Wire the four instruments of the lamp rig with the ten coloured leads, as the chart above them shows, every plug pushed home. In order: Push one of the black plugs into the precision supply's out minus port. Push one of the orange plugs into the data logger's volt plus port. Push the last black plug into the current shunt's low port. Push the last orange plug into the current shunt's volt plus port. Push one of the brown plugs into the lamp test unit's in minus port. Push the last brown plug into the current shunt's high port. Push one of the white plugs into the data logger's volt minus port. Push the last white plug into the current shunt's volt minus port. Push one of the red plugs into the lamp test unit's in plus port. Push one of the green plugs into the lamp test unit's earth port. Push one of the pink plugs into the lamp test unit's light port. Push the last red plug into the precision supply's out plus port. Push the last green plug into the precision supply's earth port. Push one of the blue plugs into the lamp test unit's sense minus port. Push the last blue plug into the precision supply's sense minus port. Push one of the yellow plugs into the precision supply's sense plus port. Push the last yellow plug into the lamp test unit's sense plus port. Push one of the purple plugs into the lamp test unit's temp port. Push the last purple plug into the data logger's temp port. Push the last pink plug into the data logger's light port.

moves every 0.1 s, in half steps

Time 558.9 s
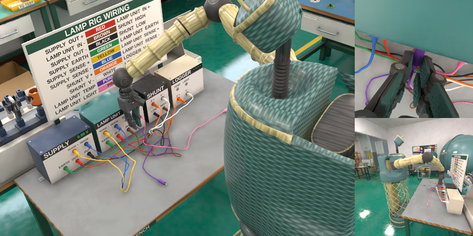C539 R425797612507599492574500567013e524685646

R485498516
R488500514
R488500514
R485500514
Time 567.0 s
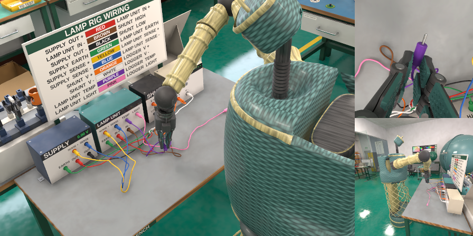C539 R460794575487599502401487494013e538682651

R528500569479564506500e617532542
R527498565474564505500e619532535
R527496565473564503500e618534528
R527496565472564502500e617532520
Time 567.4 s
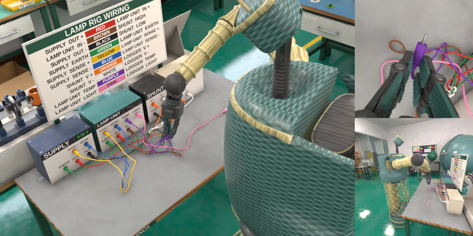C539 R466793590482598490410488543013e563689659

R527498565472564499500e611532515
R527500565472562496500e603530509
R527498568472564493500e595526503
R528498572472566488500e586522499
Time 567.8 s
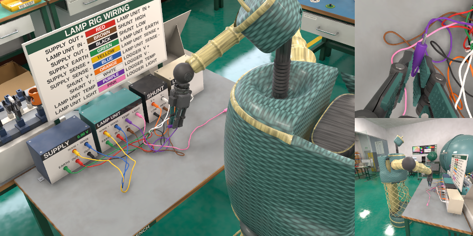C539 R473793605478595478441505581013e586696661

R531498572474566483500e572516496
R530500573478564479500e555508495
R531500575483564475500e544504495
R531500575489564470500e528498496
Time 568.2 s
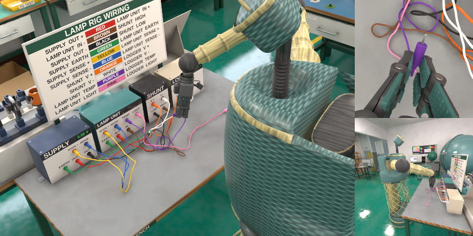C539 R479793621481594473488525596013e600698660

R532500574493562469500e521494497
R531500575498560469500e511492498
R531502575506556468500
R530504573510554469500
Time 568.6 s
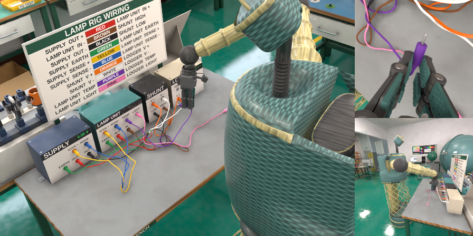C539 R486793637492597478536523590013e603697660

R525504575513554469500
R520504574517552471500
R514506571517548474500e472484502
R501510567515534481500e470494503
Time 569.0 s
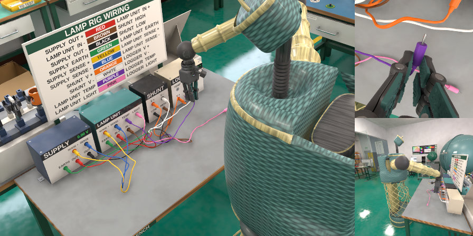C539 R490795653504599488570506571013e600693660

R493514561510518488500
R487512545507506493500
R486508526
R491502511
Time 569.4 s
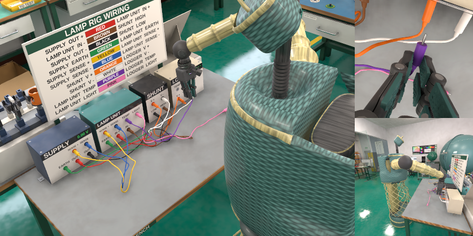C539 R488797661508599491574500568013e593693660

hold
hold
hold
R487498512
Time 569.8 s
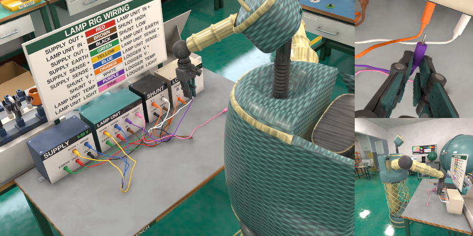C539 R488797662508599492573500568013e593692660

R475498523
R474498524500502500500
R479500519
R487498515
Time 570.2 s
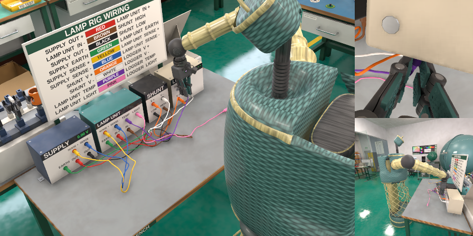C539 R483797667508599491574500567013e588692661

R488498514
R485498514e490504501
R484498515e490504501
R485500514e487502501
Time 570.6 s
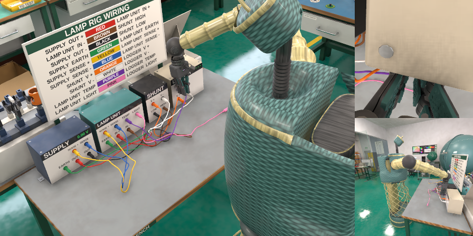C539 R481797669509599491574500567013e585692661

R487500515e490502501
hold
hold
R496500504
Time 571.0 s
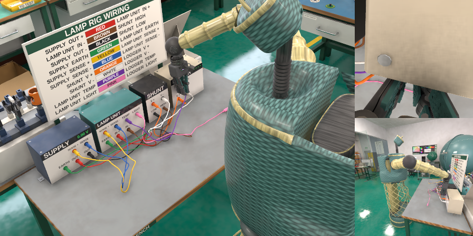C539 R480797670509599490574500567013e584693661

R497498503
hold
hold
hold
hold
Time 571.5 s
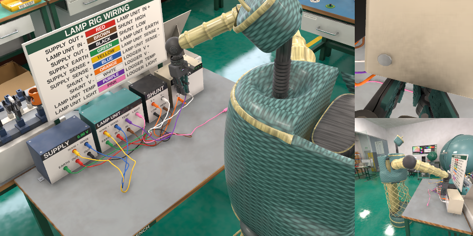C539 R480797670509599491574500567013e584693661

R497498500
R500498497
hold
hold
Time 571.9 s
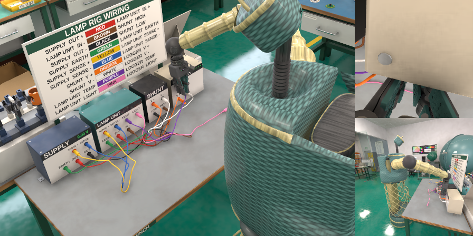C539 R480797670508599491574500567013e584692661

R500498497500498500511
hold
hold
hold
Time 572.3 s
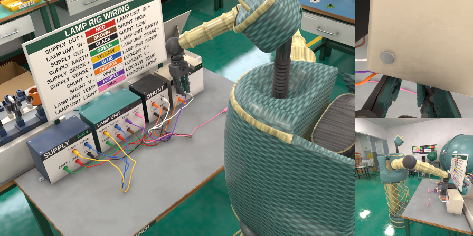C539 R480797670508599491573500568024e584692661

hold
hold
hold
R501476499
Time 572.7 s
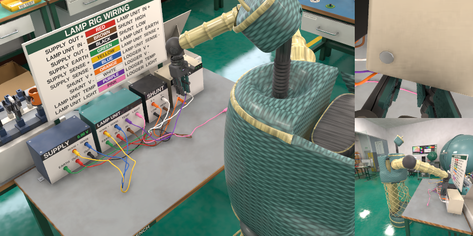C539 R480797670508599491573500568024e585692661

R506450497500504500500
R517426492501514501500
R532422484500526500506e558482493
R555456480500546500500e577502492
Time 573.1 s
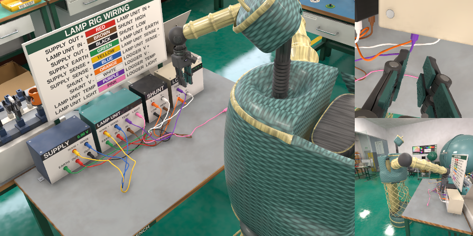C539 R485782668506599491582500557029e593688660

R575502475500564500500e594518490
R582530474499574499500e592528488
R577540475499578499500e593534485
R572542478500578500500e587538482
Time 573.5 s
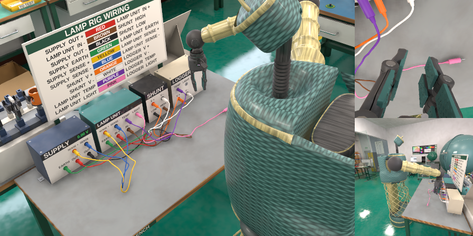C539 R502789663500599489600500504030e613693657

R572542478500576500500e589540478
R569540477499576501500e583544475
R567544479499578501500e585546471
R566546480500576500500e582546468
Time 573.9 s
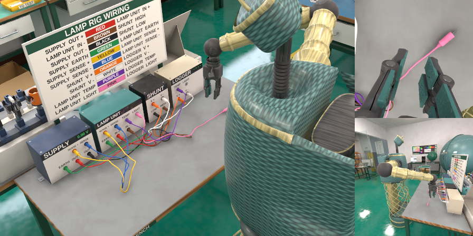C539 R517798658493599490586501449030e632703652

R563546480500570500500
R552546482500556500500
R537546487500540500500
R520542492499522499500
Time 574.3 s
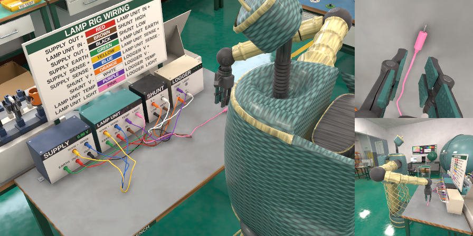C539 R527808655490599493561500421030e644710646

R509530495
R503514497
R500504497
hold
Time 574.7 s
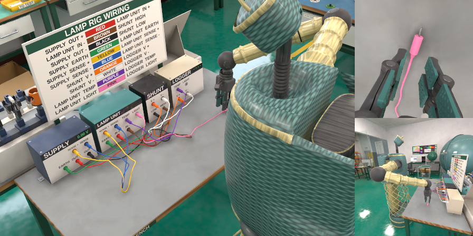C539 R528812655490599492560500420030e644711646

hold
R497514503501500501500
R496530504
R494534503
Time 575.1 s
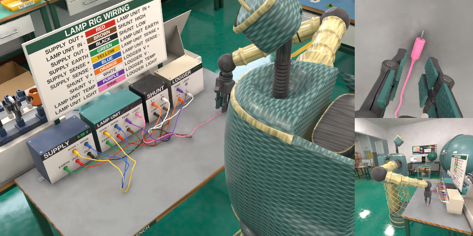C539 R527816656490599493560500420030e642710647

R494528500
R497518497
R500510497
R500504497
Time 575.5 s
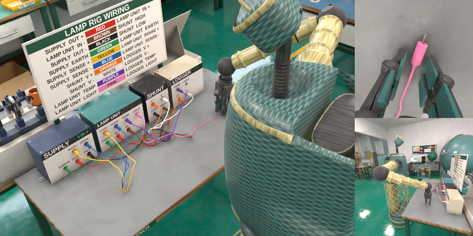C539 R527820656490599493560501420030e639709648

hold
R500500500
R500500500500500500470
hold
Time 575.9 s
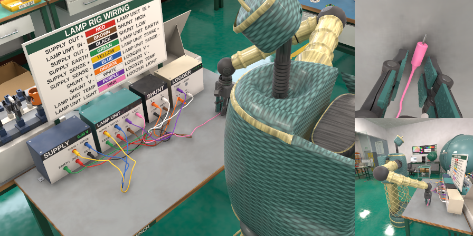C539 R526820656490599493560501420020e639709648

hold
hold
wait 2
R499476499
R497454500500498500500
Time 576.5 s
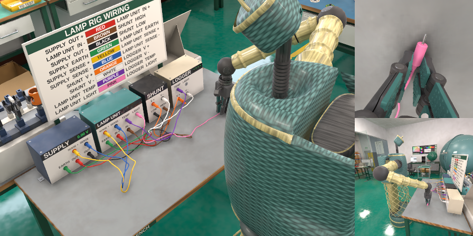C539 R526818656490599493560501420013e640710648

R490434504500482500500
R483426508500462500500
R474432513500444497500
R468444516500432497500
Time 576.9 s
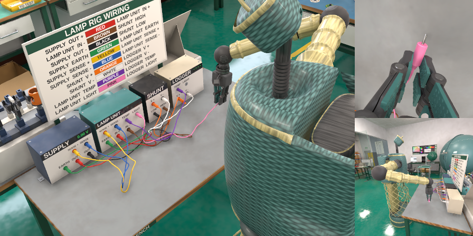C539 R523804657492599491579501438013e641708648

R462456518499426499500
R462464518499426499500e445472523
R462470518500426500500
R462476518500426500500
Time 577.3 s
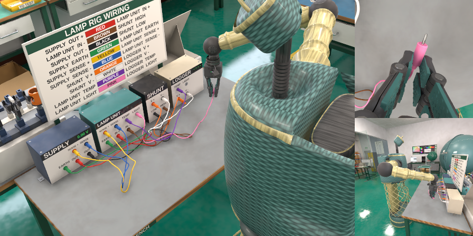C539 R516796661498599488599500489013e630701652

R462482518501426499500
R462490518501426499500
R462500518500428500500e441480516
R461506520500432500500e438488516
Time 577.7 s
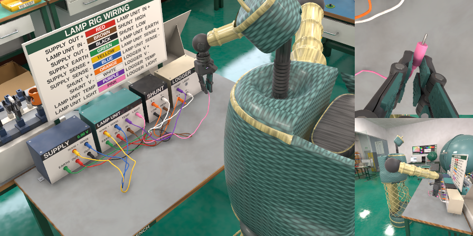C539 R508794666505599489591500542013e616695656

R461512522500446500500e444490513
R462514524501462501500e447492511
R471512521501480501500e463496507
R480508516e474498505
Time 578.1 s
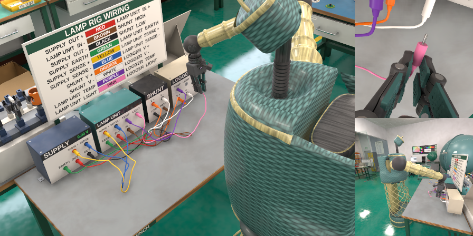C539 R500797671508599491574500567013e605694659

R490504509e489500502
hold
hold
hold
